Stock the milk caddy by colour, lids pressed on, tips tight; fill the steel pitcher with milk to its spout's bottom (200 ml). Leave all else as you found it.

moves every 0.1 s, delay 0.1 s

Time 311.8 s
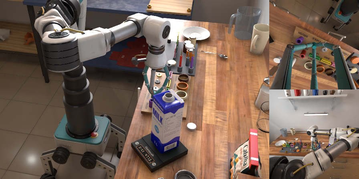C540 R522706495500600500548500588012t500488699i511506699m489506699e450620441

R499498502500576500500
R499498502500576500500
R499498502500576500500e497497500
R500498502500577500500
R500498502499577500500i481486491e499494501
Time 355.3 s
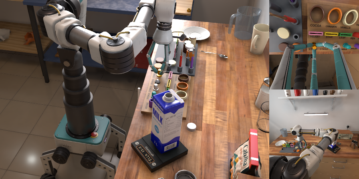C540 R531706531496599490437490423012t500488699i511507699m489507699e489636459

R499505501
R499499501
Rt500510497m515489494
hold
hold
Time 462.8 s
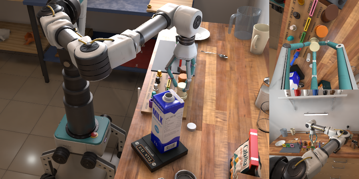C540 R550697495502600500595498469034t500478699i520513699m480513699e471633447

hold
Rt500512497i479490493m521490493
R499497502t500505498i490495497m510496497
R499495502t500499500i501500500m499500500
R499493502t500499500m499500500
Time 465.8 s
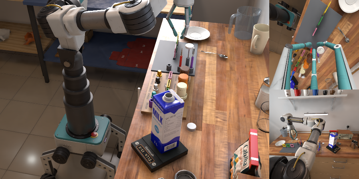C540 R555677567500600500597500476022t500483699i515509699m485509699e507615490

R502526562500498500500
R501537551
R501540534
R500536519
R499525508
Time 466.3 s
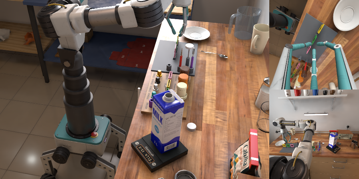C540 R557690585500600499597500477022t500483699i515509699m485509699e514622504

hold
hold
hold
R499499501500499500500
hold
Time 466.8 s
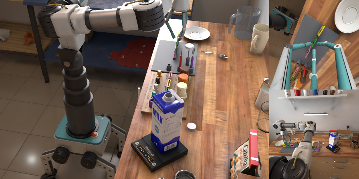C540 R556694586500600500597500477022t500483699i515509699m485509699e515624504

hold
hold
R499506502
R499512502e501505500
R499517503e501507499
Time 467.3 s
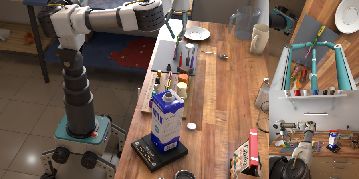C540 R556695586500600500598500478022t500483699i515509699m485509699e515624504

R499516503500499500500
R499512503
hold
hold
hold
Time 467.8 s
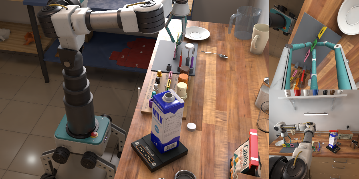C540 R556700586500600500598500479022t500483699i515509699m485509699e515626504

hold
Rt500505500i496497500m504498500
hold
Rt500505500i496497500m504498500
Rt500505500i496498500m504498500
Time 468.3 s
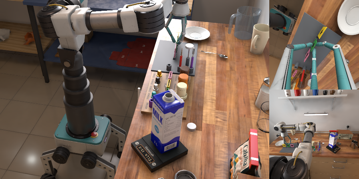C540 R556700587500600500598500479013t500488699i511506700m489507699e515626504

Rt500505500i496498500m504498500
Rt500505500i495498500m504498500
Rt500501500i495497500m504497500
Ri500499500m504497500
Rt500499500m505496500
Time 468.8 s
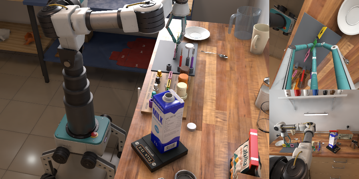C540 R556700587500600500598500479004t500491700i506504700m494504700e515626504

Rt500505498i495497498m503497498
Rt500511496i487492495m511493495
Rt500517493i480488490m517489490
Rt500518493i480487490m520487489
hold
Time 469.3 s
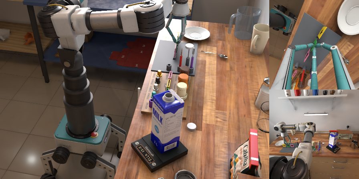C540 R556700586500600500598500479000t500493699i504503699m496503699e515626504

Rt500516494i480487490m519488490
hold
hold
R499490501
R499478501
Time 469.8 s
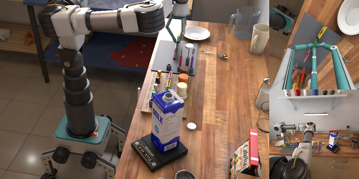C540 R556700586500600500598500479000t500493699i504503699m496503699e515626504

R499460500
R498446497
R497437488
R493438475e485468481
R490450458501500500500
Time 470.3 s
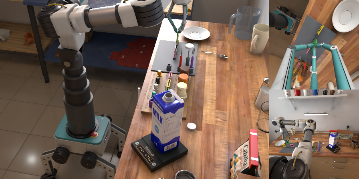C540 R556680583500600500598500479000t500493699i504503699m496503699e512617502

R487466443502500500500
R485485433503500499500
R484498428503500499500
R483508427503501499500
R483513427504501499500
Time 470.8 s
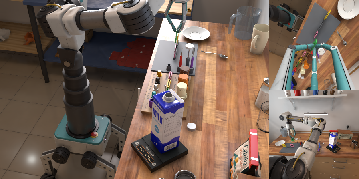C540 R550673558502600504598499479000t500493699i504503699m496503699e500616478

R484515428504501500500e456521437
R484516428504500500500e451521440
R483515428504500500500
R483516428504500499500
R483516428503500499500
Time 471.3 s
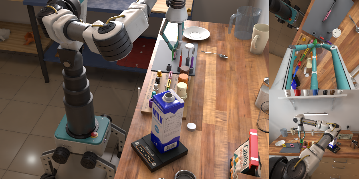C540 R543680529503599511598500478000t500493699i504503699m496503699e481625455

R484517428503500499500
R484519430e444519465
R485522435
R488523450
R492523468
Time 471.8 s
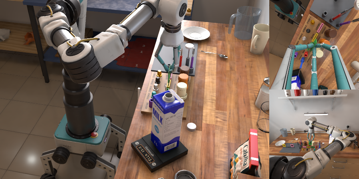C540 R537688502504599514598499478000t500493699i504503699m496503699e460633442

R496516484
hold
R499502499
hold
hold
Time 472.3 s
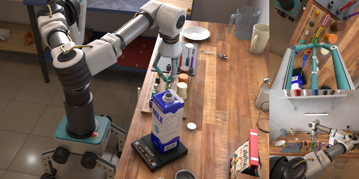C540 R536692498504599514598499478000t500493699i504503699m496503699e457635440

hold
hold
R499499501
R500501500501499501500
R500502499502498501500
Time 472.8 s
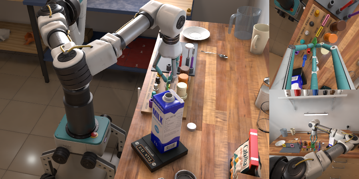C540 R536692497504599514598499478000t500493699i504503699m496503699e457635440

R500504499
R500504499
R499505499
R499505500499500501500
R499505502497500501500
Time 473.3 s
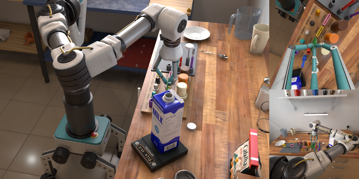C540 R536695496502599515598501480000t500493699i504503699m496503699e456636440

R500505504495500501500
R500505506493500501500
R500505507492500501500
R500505508492500501500
R501505507492500501500
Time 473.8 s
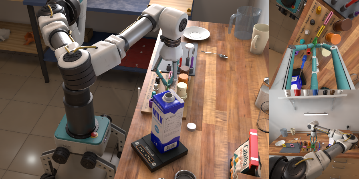C540 R537697497500600507598501480000t500493699i504503699m496503699e461636442

R500505506494500501500
R500506504
R499505502
R499499501500500500500
hold
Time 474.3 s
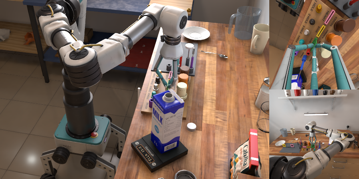C540 R537698498500600502598501480000t500493699i504503699m496503699e464636443

hold
hold
hold
hold
R499498502t500512495i485491493m514491493
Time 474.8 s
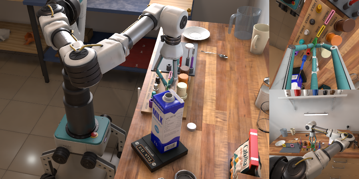C540 R537698498500600502598501480000t500493699i504503699m496503699e464636443

Rt500504499i495497498m505497498
Rt500499500i501500500m499500500
Rt500499500i501500500m499500500
Rt500498500i502500500m499501500
Rt500498500i502501500m498501500
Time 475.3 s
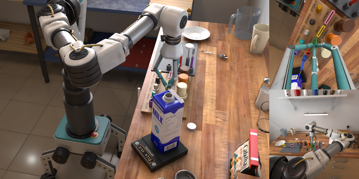C540 R537698498500600502598501480004t500490699i506505699m494504699e464636443

Rt500495500i506503500m495503500
R499498501t500495500i506503500m494503500
Rt500497500
hold
R499498501i501500500
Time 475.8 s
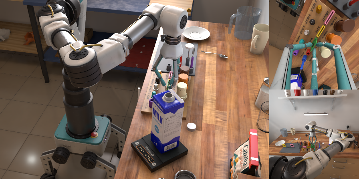C540 R537698498500600502598501480016t500485699i512508699m488508699e464636443

hold
hold
R500488503t500498500i502501500m498501500
R500478507i503501500m497501500
R503466520
